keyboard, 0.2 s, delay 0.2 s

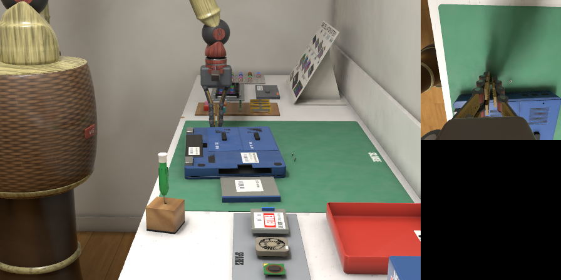R 14 483 1816, 0 100 0, 100 0 1, 4. Base. Camera 511, 0 28 96, 100 1 0

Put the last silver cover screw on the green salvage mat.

> w1 z15
